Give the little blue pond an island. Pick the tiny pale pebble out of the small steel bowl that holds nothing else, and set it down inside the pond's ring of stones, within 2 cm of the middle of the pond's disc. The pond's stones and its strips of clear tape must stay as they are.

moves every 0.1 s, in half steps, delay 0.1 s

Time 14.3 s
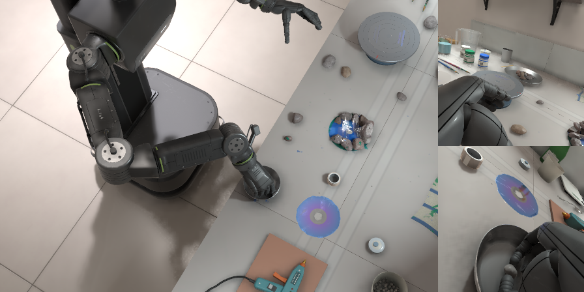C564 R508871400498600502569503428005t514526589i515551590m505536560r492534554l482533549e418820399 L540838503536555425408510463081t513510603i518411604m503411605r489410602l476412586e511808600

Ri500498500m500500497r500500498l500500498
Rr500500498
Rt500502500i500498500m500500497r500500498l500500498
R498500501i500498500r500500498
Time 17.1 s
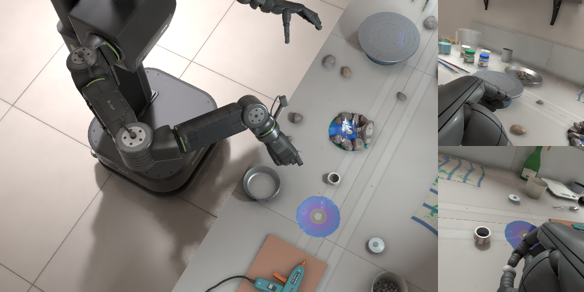C564 R535853418535592518545501411002t515528590i516549591m505537554r492535548l482534544e436815409 L540838503536555425408510463081t513510603i518411604m503411605r489410602l476412586e511808600

R610502579506510486500
R607510576
R600516574502504493500
R589520565
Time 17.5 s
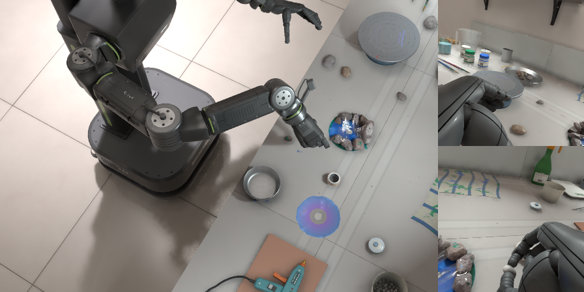C564 R554854430541589519541501409002t515529590i516549591m505537554r492535548l482534544e453817424 L540838503536555425408510463081t513510603i518411604m503411605r489410602l476412586e511808600

R573520555501502496500t500504499i501495498
R557520541
R541516531
R524512518
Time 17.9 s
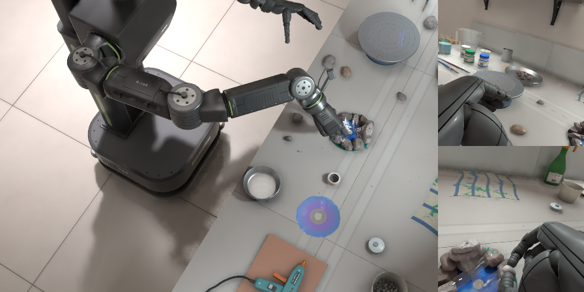C564 R566858438542589520540502408002t515529591i516549592m505537554r492535548l482534544e462820438 L540838503536555425408510463081t513510603i518411604m503411605r489410602l476412586e511808600

hold
hold
hold
hold
hold
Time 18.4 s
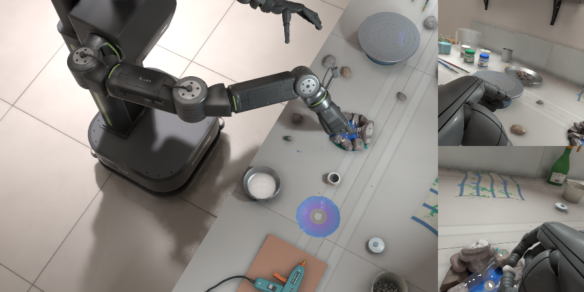C564 R567859439542589519540501408002t515529591i516549592m505537554r492535548l482534544e463821441 L540838503536555424408510463081t513510603i518411604m503411605r489410602l476412586e511808600

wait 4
R503508503
R509520508498500499500
R515534514
R517542514 L498498501
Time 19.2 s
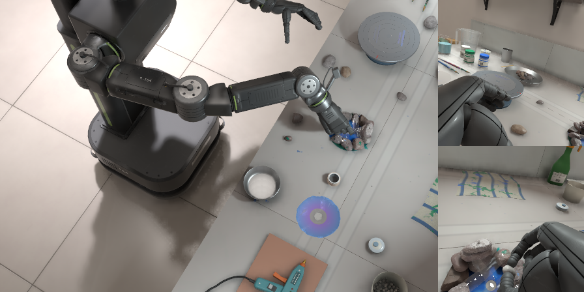C564 R569861440542589519540500408002t515529591i516549592m505537554r492535548l482534544e465822444 L540838503536555425408510463081t513510603i518411604m503411605r489410602l476412586e511808600

R512538511
R506528506
R501520504
R498516501
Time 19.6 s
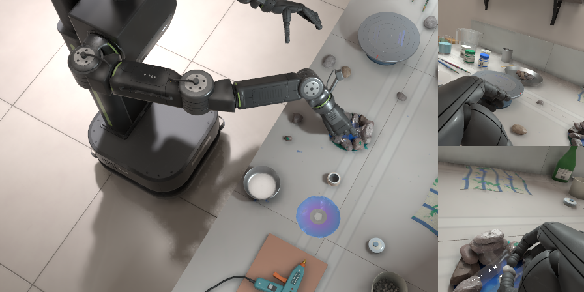C564 R571867442542589518540500408002t515529591i516549592m505537554r492535548l482534544e467826450 L540838503536555425408510463081t513510603i518411604m503411605r489410602l476412586e511808600

hold
hold
hold
hold
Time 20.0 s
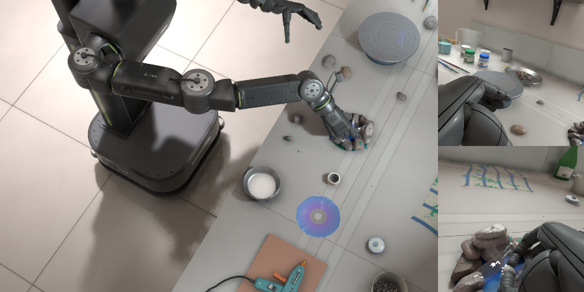C564 R571869442543589518540500408002t515529591i516549592m505537554r492535548l482534544e467827451 L540838503536555424408510463081t513510603i518411604m503411605r489410602l476412586e511808600

hold
hold
R494498500
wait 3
Rt500503499i500496497
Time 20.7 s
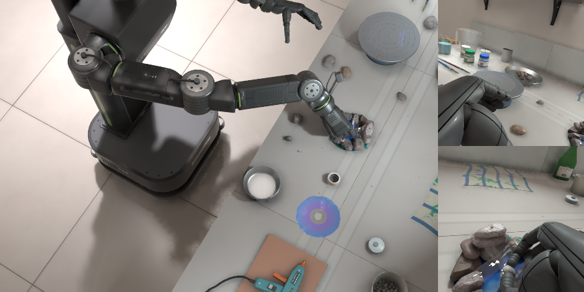C564 R571869442543589518540500408002t515529591i516549592m505537554r492535548l482534544e467827450 L540838503536555424408510463081t513510603i518411604m503411605r489410602l476412586e511808600

Rt500501500i500499499
Rt500499500i500501500
Rt500499500
Rt500498500i500502500
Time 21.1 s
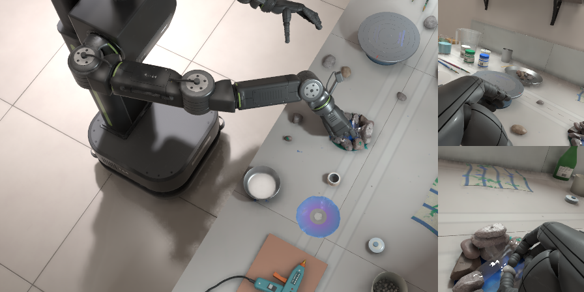C564 R571869442543589518540500408003t515528591i516550592m505537554r492535548l482534544e467827450 L540838503536555424408510463081t513510603i518411604m503411605r489410602l476412586e511808600

Rt500495500i500506500m500500502r500500502l500500501
Ri499506500m500499505r500498503l500500502
Rm500499506r500499505l500499502
Rm500499506l500499502
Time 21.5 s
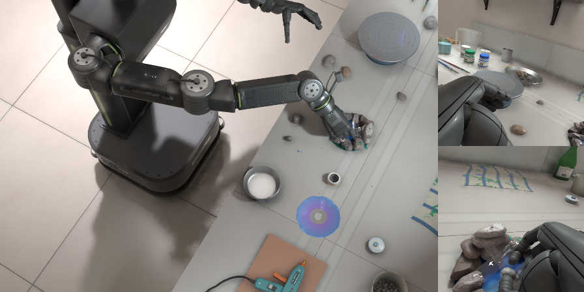C564 R571869442543589518540500408010t515524591i516555592m505537557r492534551l482534545e467827450 L540838503536555424408510463081t513510603i518411604m503411605r489410602l476412586e511808600

Ri499500500m500500504r500500503l501498503
hold
R496490499r500500502
R494480500l500500501
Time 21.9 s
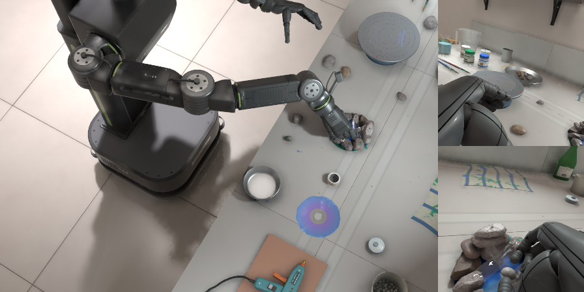C564 R571868442543589518540500408011t515523591i514556592m505536562r492534554l483532548e467827450 L540838503536555424408510463081t513510603i518411604m503411605r489410602l476412586e511808600

R493468498
R489458497t499498500i499503500l500500501
R484444495t499492500i499508500
R476432491t498489500i499511499l500501501
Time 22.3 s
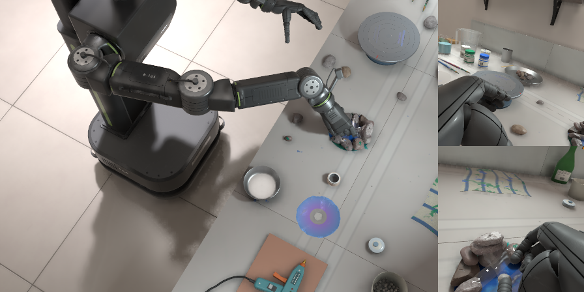C564 R570862442543589518540499408014t514520591i514559592m505536562r492534555l482532549e466823447 L540838503536555424408510463081t513510603i518411604m503411605r489410602l476412586e511808600

R467418487
R457412482
R454416481i500502500
R456426480
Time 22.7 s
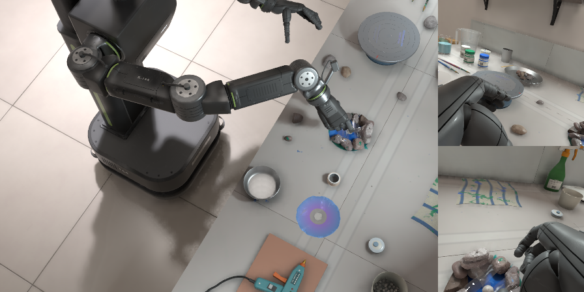C564 R565849439543588518540499408027t513512591i513567591m505536562r492534555l482533550e461815438 L540838503536555424408510463081t513510603i518411604m503411605r489410602l476412586e511808601

R464442484501500502500e477478465
R471456488
R481474493
hold
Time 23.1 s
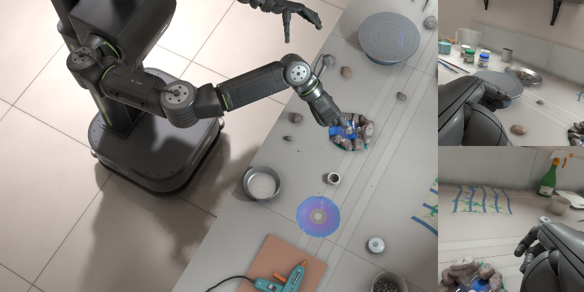C564 R560841437543589518539500408028t513512591i513568591m505536562r492534555l482533550e458812432 L540838503536555424408510463081t513510603i518411604m503411605r489410602l476412586e511808601

R494496500
R496498499
hold
hold
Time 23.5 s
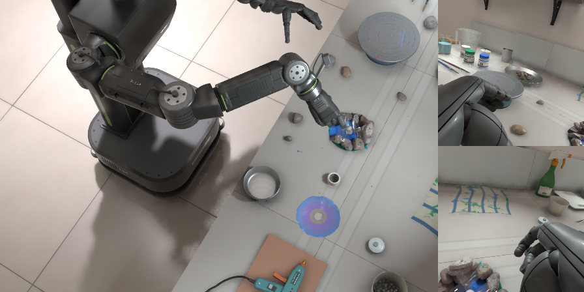C564 R559840437542589518540500408028t513512591i513568591m505536562r492534555l482533550e457811432 L540838503536555424408510463081t513510603i518411604m503411605r489410602l476412586e511808601

hold
hold
hold
hold
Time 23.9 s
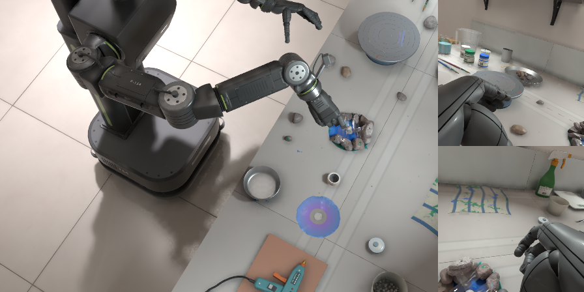C564 R559840437542589518540500408028t513512591i513568591m505536562r492534555l482533550e457811432 L540838503536555424408510463081t513510603i518411604m503411605r489410602l476412586e511808601

done
